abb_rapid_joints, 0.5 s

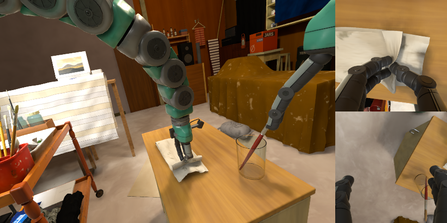R joints -18 14 14 17 -22 23 -96, 680 -195 261, 0 0 -100, -24 97 0, 126, tips 0 -75 146, 12 74 147, -12 74 147. L joints 26 19 -31 17 -146 -15 -98, 660 163 37, 2 8 -100, -22 -97 -9, 0, tips 0 6 145, 12 -6 147, -12 -7 146. Camera 417 -241 374, 43 85 -30, 85 -50 -18
T_ROB_R: MoveAbsJ [-18.0,13.7,14.0,17.3,-22.5,22.5,-96.4], vmax, fine, tool0;
T_ROB_R: g_MoveTo 126.1;
T_ROB_R: Set_thumb [0.0,-74.9,145.6];
T_ROB_R: Set_index [11.5,73.6,146.7];
T_ROB_R: Set_middle [-11.5,73.6,146.7];
T_ROB_L: MoveAbsJ [26.0,18.9,-30.5,17.2,-145.7,-15.3,-98.4], vmax, fine, tool0;
T_ROB_L: g_MoveTo 0.0;
T_ROB_L: Set_thumb [0.0,6.1,145.3];
T_ROB_L: Set_index [11.5,-6.1,147.2];
T_ROB_L: Set_middle [-11.5,-6.8,145.7];

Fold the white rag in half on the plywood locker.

T_ROB_L: MoveAbsJ [24.1,19.5,-29.9,17.4,-147.1,-14.7,-97.0], vmax, fine, tool0;
T_ROB_L: g_MoveTo 44.4;
T_ROB_L: Set_thumb [0.0,33.0,145.7];
T_ROB_L: Set_index [11.5,-30.6,146.6];
T_ROB_L: Set_middle [-11.5,-32.3,146.8];
